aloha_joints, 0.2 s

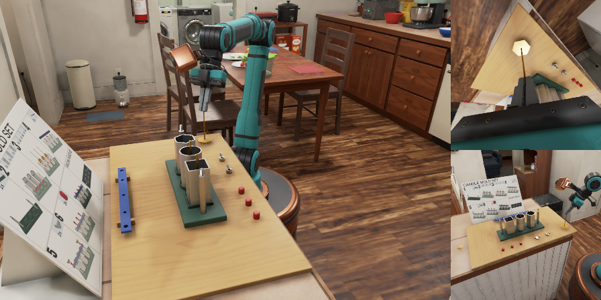R joints 22 -27 116 0 64 0, 449 -159 137, 44 -17 -88, 38 93 0, 3. Base. Camera 1549 -106 537, -89 1 -45, 2 100 -1
[0.392, -0.477, 2.021, 0.008, 1.109, -0.006, 0.03, 0.000, 0.000, 0.000]

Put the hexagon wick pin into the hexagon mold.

[0.388, -0.444, 1.928, 0.014, 1.170, -0.021, 0.00, 0.000, 0.000, 0.000]
